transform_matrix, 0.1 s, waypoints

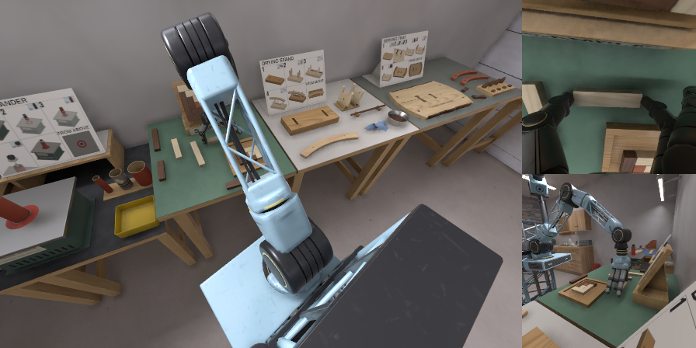R 784 -169 27, -1 -3 -100, -24 -97 3, 116, tips 0 -72 177, 30 121 160, 0 67 179, -30 119 162. Base. Camera -1 157 748, 48 -38 -79, -62 -78 0
matrix: 0.971 -0.240 -0.008 0.784 -0.240 -0.970 -0.029 -0.169 -0.001 0.030 -1.000 0.027; gripper: 0.116; thumb: 0.000 -0.072 0.177; index: 0.030 0.121 0.160; middle: 0.000 0.067 0.179; ring: -0.030 0.119 0.162
base: 0.000 0.000 0.000

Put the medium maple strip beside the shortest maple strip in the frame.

matrix: 0.973 -0.231 -0.007 0.784 -0.231 -0.973 -0.029 -0.168 0.000 0.030 -1.000 0.028; gripper: 0.099; thumb: 0.000 -0.061 0.178; index: 0.030 0.113 0.166; middle: 0.000 0.049 0.180; ring: -0.030 0.112 0.167
